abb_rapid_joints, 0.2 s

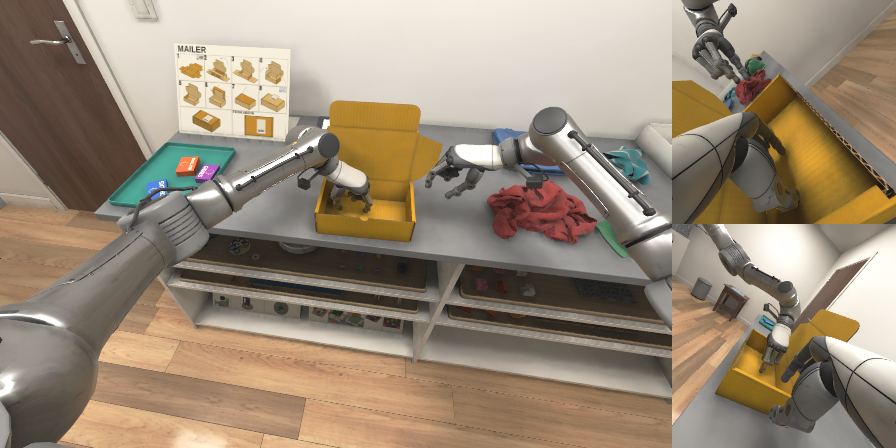R joints 53 42 -33 76 105 -66 -53, 734 -153 122, 8 36 -93, 17 91 37, 22, tips 14 24 134, 17 79 135, 7 47 80, -11 44 71. L joints 58 28 -47 70 83 -64 -52, 745 58 19, 15 -2 -99, -3 100 -2, 34, tips 13 -16 134, 17 -86 136, 7 -47 80, -11 -44 71. Torso joints 670. Base. Head 9 46. Camera 130 11 591, 69 10 -72, 15 -99 0
T_ROB_R: MoveAbsJ [53.1,41.6,-32.9,76.4,104.9,-66.0,-53.3], vmax, fine, tool0;
T_ROB_R: g_MoveTo 22.2;
T_ROB_R: Set_thumb [14.2,24.3,134.1];
T_ROB_R: Set_index [16.6,78.8,135.4];
T_ROB_R: Set_middle [7.2,46.5,79.6];
T_ROB_R: Set_ring [-10.9,43.6,70.8];
T_ROB_L: MoveAbsJ [58.4,27.6,-47.4,69.9,82.6,-64.0,-52.1], vmax, fine, tool0;
T_ROB_L: g_MoveTo 34.0;
T_ROB_L: Set_thumb [13.0,-16.5,134.3];
T_ROB_L: Set_index [16.6,-86.5,135.8];
T_ROB_L: Set_middle [6.9,-46.9,80.1];
T_ROB_L: Set_ring [-11.0,-43.7,71.1];
Set_torso [670.3];
Set_base [0.0,0.0,0.0];
Set_head [8.5,45.8];

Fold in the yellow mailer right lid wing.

T_ROB_R: MoveAbsJ [51.8,42.7,-30.0,74.9,106.0,-64.2,-53.6], vmax, fine, tool0;
T_ROB_R: g_MoveTo 25.6;
T_ROB_R: Set_thumb [14.3,22.3,134.1];
T_ROB_R: Set_index [16.6,79.9,135.5];
T_ROB_R: Set_middle [7.1,46.6,80.0];
T_ROB_R: Set_ring [-10.9,43.5,71.4];
T_ROB_L: MoveAbsJ [57.5,26.7,-46.6,67.2,84.5,-63.2,-55.8], vmax, fine, tool0;
T_ROB_L: g_MoveTo 34.5;
T_ROB_L: Set_thumb [13.0,-15.4,134.3];
T_ROB_L: Set_index [16.7,-86.4,135.8];
T_ROB_L: Set_middle [6.9,-46.9,79.3];
T_ROB_L: Set_ring [-11.0,-43.7,70.7];
Set_torso [669.2];
